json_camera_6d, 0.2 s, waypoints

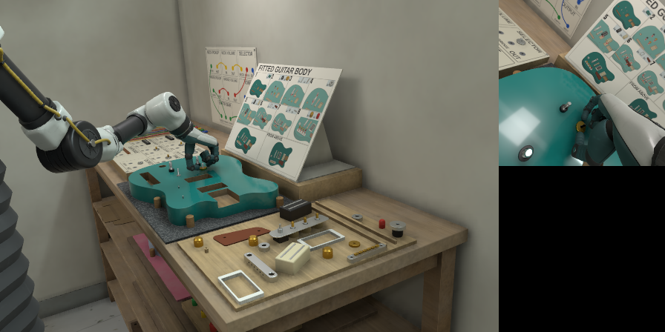R -130 11 1275, 7 95 31, 79 -24 57, 13, tips 17 27 107, 20 67 108, 7 44 72, -10 42 64, -22 41 58. Base. Camera 1272, -7 -95 -30
{"arm": {"position": [-0.130, 0.011, 1.275], "rotation": [-0.615, -0.198, 0.763, 0.785, -0.243, 0.569], "gripper": 0.013, "thumb": [0.017, 0.027, 0.107], "index": [0.020, 0.067, 0.108], "middle": [0.007, 0.044, 0.072], "ring": [-0.010, 0.042, 0.064], "little": [-0.022, 0.041, 0.058]}, "base": [0.000, 0.000, 0.000]}

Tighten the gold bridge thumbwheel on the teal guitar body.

{"arm": {"position": [-0.129, 0.010, 1.275], "rotation": [-0.614, -0.192, 0.765, 0.786, -0.235, 0.572], "gripper": 0.003, "thumb": [0.006, 0.035, 0.106], "index": [0.028, 0.058, 0.107], "middle": [0.007, 0.044, 0.071], "ring": [-0.010, 0.042, 0.064], "little": [-0.022, 0.041, 0.057]}, "base": [0.000, 0.000, 0.000]}
